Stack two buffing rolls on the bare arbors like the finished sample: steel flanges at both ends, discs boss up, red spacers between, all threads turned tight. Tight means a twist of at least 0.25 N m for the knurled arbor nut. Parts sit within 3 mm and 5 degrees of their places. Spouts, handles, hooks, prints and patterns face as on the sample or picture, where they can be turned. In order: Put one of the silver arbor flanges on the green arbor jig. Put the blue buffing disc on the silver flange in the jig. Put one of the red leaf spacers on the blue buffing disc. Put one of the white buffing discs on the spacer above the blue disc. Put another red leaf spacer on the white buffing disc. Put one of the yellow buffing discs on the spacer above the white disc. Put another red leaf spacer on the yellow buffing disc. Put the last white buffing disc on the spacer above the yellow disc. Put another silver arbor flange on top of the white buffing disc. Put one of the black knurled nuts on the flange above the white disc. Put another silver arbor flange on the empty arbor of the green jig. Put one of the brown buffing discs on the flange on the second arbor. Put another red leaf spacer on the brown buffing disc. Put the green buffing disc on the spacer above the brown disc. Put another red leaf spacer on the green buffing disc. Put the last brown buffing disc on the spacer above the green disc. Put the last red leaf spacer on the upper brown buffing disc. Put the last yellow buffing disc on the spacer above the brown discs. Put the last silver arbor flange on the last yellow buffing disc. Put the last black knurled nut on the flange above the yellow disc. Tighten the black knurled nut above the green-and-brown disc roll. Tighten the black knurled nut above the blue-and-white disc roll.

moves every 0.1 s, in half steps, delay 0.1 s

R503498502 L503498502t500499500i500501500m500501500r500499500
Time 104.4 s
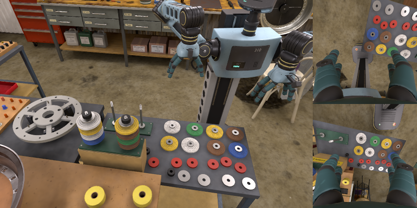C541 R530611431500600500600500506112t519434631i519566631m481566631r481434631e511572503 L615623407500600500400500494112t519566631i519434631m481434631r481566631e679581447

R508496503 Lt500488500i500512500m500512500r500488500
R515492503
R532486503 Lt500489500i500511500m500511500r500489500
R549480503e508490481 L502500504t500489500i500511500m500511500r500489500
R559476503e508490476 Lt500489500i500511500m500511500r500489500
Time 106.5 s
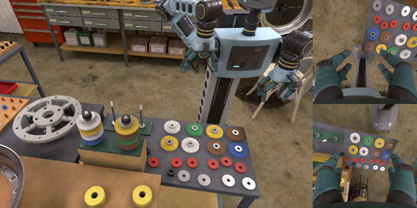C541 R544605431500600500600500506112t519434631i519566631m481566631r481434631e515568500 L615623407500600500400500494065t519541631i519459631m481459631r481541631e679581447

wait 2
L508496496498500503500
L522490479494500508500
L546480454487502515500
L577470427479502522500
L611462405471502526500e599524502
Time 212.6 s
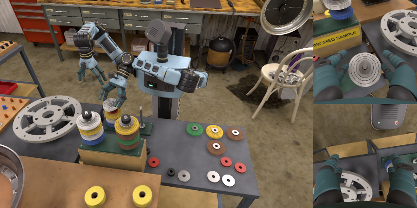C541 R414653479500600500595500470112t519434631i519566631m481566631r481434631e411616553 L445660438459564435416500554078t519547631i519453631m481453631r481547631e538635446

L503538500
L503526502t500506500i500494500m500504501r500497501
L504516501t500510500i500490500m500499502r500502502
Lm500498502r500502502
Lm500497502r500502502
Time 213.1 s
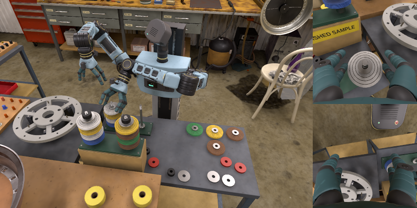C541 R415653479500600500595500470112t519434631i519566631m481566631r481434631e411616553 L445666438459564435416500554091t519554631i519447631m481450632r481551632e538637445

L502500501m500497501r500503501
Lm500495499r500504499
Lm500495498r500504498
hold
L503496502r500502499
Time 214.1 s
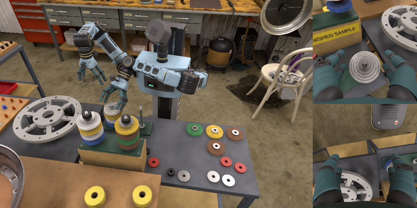C541 R414653479500600500595500470112t519434631i519566631m481566631r481434631e411616553 L446659440459564435416500554079t519547631i519452631m481452631r481548631e539634446

L558420502496486502500t500496500m500507500
L580444471495478504500t500484499i500524498m500524498r500475498
L599466448495470504500t500495500i500508500m500508500r500492500
L610486429496466502500t500483498i500524496m500525496r500476496
L615496423497462500500t500506500i500490500m500491500r500510500e578490487
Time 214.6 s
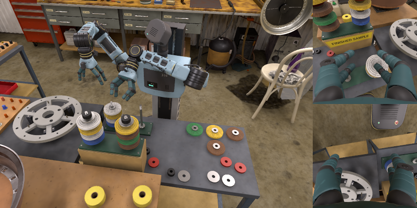C541 R414653479500600500595500470112t519434631i519566631m481566631r481434631e411616553 L461647436466562429410499543050t519535631i519469631m481469631r481531631e546629446

L613504421498462499500e580486496
L613510421501460498500
L613518421501460498500e577494499
L613526421501462498500e576498501
L613532421500462500500m500498500e574504499
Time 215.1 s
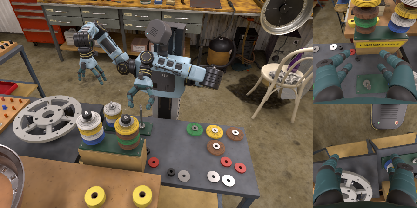C541 R414653479500600500595500470112t519434631i519566631m481566631r481434631e411616553 L487650417489561422401500514065t519540631i519460631m481460631r481540631e567627444

L612538423500462500500e570518496
L611544425500464500500
L608550425501464498500
L607552427501464498500
L606552428500464500500
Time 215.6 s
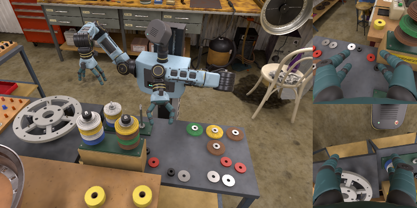C541 R415653479500600500595500470112t519434631i519566631m481566631r481434631e411616553 L511659400510562422401500488065t519541631i519459631m481459631r481540631e581633442

L606552428498464499500
L607554427498464499500
L607554427498464499500
L607554427498466499500
L605552430494466495500e532528501
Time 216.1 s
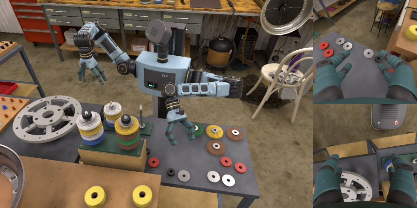C541 R415653479500600500595500470112t519434631i519566631m481566631r481434631e411616553 L533670384529562427407500462065t519541631i519459631m481459631r481540631e592641442

L601552432486466492500e523526499
L590548439475468487500e512522497
L580544447470472481500
L571540453466476478500
L565540458469478478500
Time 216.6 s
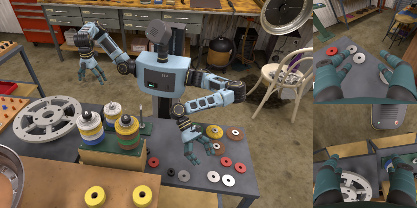C541 R415653479500600500595500470112t519434631i519566631m481566631r481434631e411616553 L551680372549549428417500444065t519541631i519459631m481459631r481541631e595645442

L558542460474480481500
L550540465482482484500
L536534474490486490500
L522528486
hold
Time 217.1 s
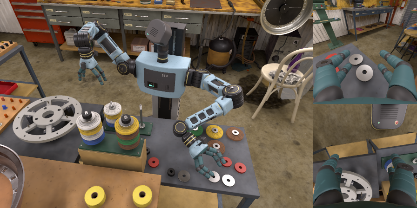C541 R415653479500600500595500470112t519434631i519566631m481566631r481434631e411616553 L563688364564531430426500433065t519541631i519459631m481459631r481541631e592651439

L504508501498500499500
hold
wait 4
L499498502
hold
L499498502
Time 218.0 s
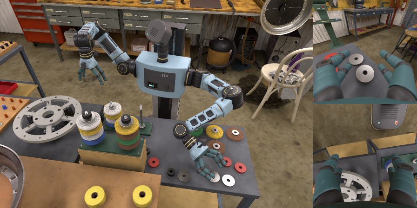C541 R415653479500600500595500470112t519434631i519566631m481566631r481434631e411616553 L563689364564531430426500433065t519541631i519459631m481459631r481541631e592651438

hold
hold
L502508501
L502520501
L502534501
L500542500
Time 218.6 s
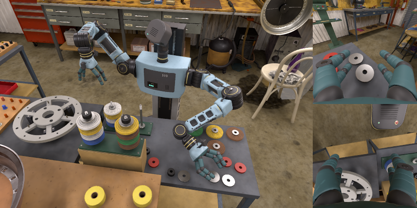C541 R415653479500600500595500470112t519434631i519566631m481566631r481434631e411616553 L563691364564530430426500433065t519541631i519459631m481459631r481541631e592652438

L499538502
L500526503t500494500i500506500m500506500r500494500
L500516503t500497500i500505500m500505500r500495500
Lt500485498i500523497m500522497r500478497
Lt500495500i500505500m500505500r500495500
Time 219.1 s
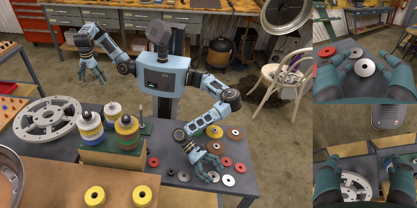C541 R415653479500600500595500470112t519434631i519566631m481566631r481434631e411616553 L563698364564530430426500433058t519537631i519463631m481463631r481537631e591655437

L502502501t500495500i500505500m500500501r500500501
Lt500494500i500509499m500513498r500487498
Lt500482495i500527491m500531491r500469491
Lt500475491i500538483m500542482r500458483
Lt500505501i500491502m500502500r500497500
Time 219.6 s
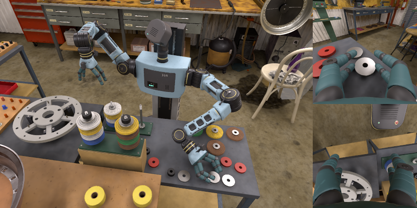C541 R415653479500600500595500470112t519434631i519566631m481566631r481434631e411616553 L563698364564530429426500433018t519520628i519486627m481473630r481529631e591655437

hold
Lr500523507
Lm500483504r500518504
Lt500503501i500494501m500488502r500514502
L500500500t500512500i500486500m500478500r500524500
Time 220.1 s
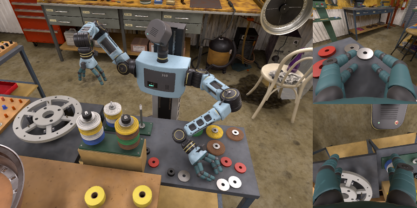C541 R415653479500600500595500470112t519434631i519566631m481566631r481434631e411616553 L563698364564530429426500433040t519529631i519473631m481474631r481526630e591655437

L502498501m500478499r500524499
L502496501m500480498r500521498
Lt500504500i500495500m500488498r500514498
Lm500497499r500506499
Lm500507501r500494501
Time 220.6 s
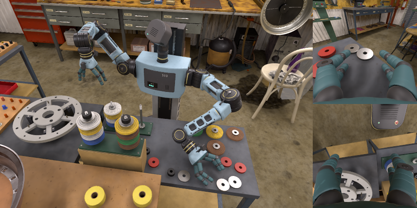C541 R415653479500600500595500470112t519434631i519566631m481566631r481434631e411616553 L563697364564531430426500433065t519540631i519460631m481448630r481553630e591655437

Lm500510501r500489501
Lm500509501r500488501
hold
Lm500503500
L500492500
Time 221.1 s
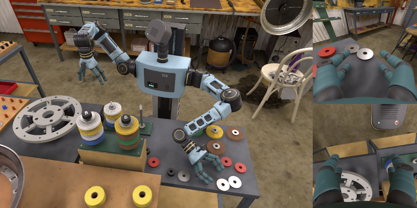C541 R415653479500600500595500470112t519434631i519566631m481566631r481434631e411616553 L563697364564531430426500433066t519541631i519459631m481457631r481543631e591654437

L500482500
L500460503
L500440503
L500424503
L502416501
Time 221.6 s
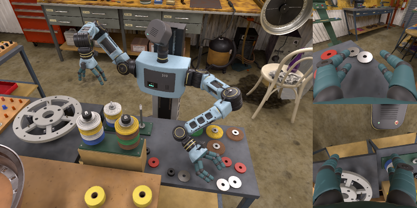C541 R415653479500600500595500470112t519434631i519566631m481566631r481434631e411616553 L563692364564531429426500433066t519541631i519459631m481459631r481541631e592652438

L502422501
L502434501
L502452501
L502466501
L500482503
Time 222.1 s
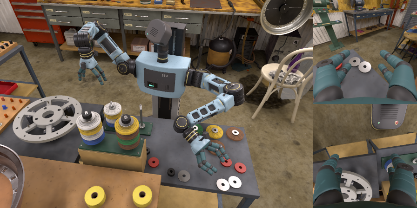C541 R415653479500600500595500470112t519434631i519566631m481566631r481434631e411616553 L563677364564531430426500433066t519541631i519459631m481459631r481541631e594647440

hold
hold
hold
L503502500500496500500
L505506496500490500500
L508514489500480500500e466500485
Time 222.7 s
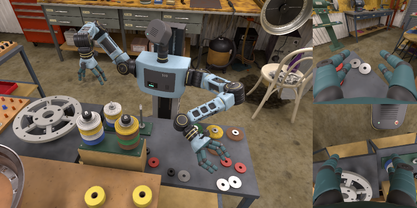C541 R415653479500600500595500470112t519434631i519566631m481566631r481434631e411616553 L563675364565531430427500432066t519541631i519459631m481459631r481541631e593647440

L512522484499472502500
L514530481499464502500
L515534479500458500500t500499500i500501500m500502500r500498500
L516534477500456500500m500501500r500499500
L518534476500454500500
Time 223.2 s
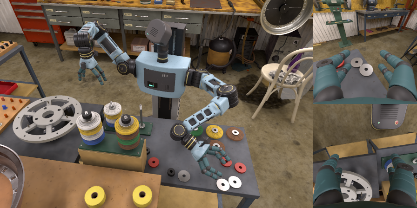C541 R415653479500600500595500470112t519434631i519566631m481566631r481434631e411616553 L566680361578531445442500418066t519541631i519459631m481459631r481541631e584649436

L518534478500458500500
L517532480500460500500
L514528483498466499500
L512522487498472499500
L509514491498482499500
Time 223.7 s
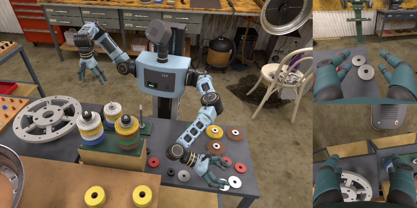C541 R415653479500600500595500470112t519434631i519566631m481566631r481434631e411616553 L570687356592531474473500404065t519540631i519460631m481460631r481541631e562659432

L505508496500488500500
hold
L502502501
hold
hold
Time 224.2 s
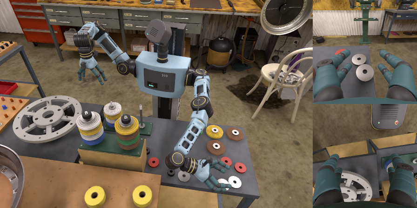C541 R415653479500600500595500470112t519434631i519566631m481566631r481434631e411616553 L571689355593531481480500402065t519540631i519460631m481460631r481541631e557662432

hold
L504508501
L504520501
L506534502
L504542501
L503538502
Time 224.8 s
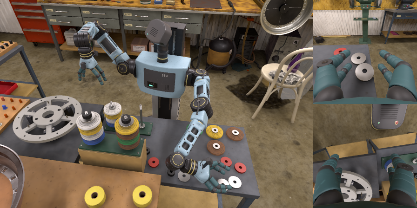C541 R415653479500600500595500470112t519434631i519566631m481566631r481434631e411616553 L571693355593531481480500402065t519540631i519460631m481460631r481541631e556665432

L502528501t500494500i500506500m500506500r500494500
L500516503t500497500i500505500m500505500r500495500
Lt500486498i500522497m500522497r500478497
Lt500495500i500505500m500505500r500495500
Lt500495500i500504500m500505500r500495500
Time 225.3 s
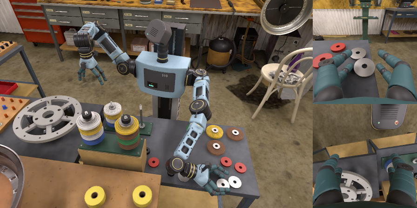C541 R415653479500600500595500470112t519434631i519566631m481566631r481434631e411616553 L571698355593530481480500402053t519535631i519466631m481465631r481534631e555667432

L503502502t500493499i500511497m500514497r500486497
Lt500482495i500528490m500530491r500469490
Lt500479493i500534486m500537486r500463486
Lt500506502i500490503m500503501r500499501
Li500478507
